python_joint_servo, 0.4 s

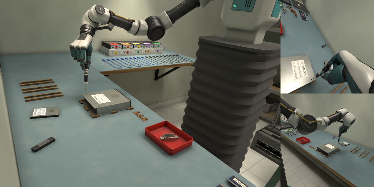R joints 32 34 70 64 -76 -45, 556 -401 969, 5 14 -99, 82 56 12, 2, tips 22 36 125, 15 62 125, 6 43 66, -9 41 58, -20 38 54. Torso joints 456. Base. Camera 968 363 1226, -65 -65 -40, -73 67 9
arm.servo_j([0.556, 0.602, 1.217, 1.119, -1.333, -0.779])
arm.gripper.move(0.002)
arm.move_thumb(0.022, 0.036, 0.125)
arm.move_index(0.015, 0.062, 0.125)
arm.move_middle(0.006, 0.043, 0.066)
arm.move_ring(-0.009, 0.041, 0.058)
arm.move_little(-0.020, 0.038, 0.054)
torso.move(0.456)
base.move(0.000, 0.000, 0.000)

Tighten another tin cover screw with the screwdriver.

arm.servo_j([0.647, 0.588, 1.089, 1.154, -1.430, -0.953])
arm.gripper.move(0.000)
arm.move_thumb(0.021, 0.048, 0.121)
arm.move_index(0.017, 0.050, 0.122)
arm.move_ring(-0.010, 0.041, 0.058)
arm.move_little(-0.020, 0.039, 0.054)
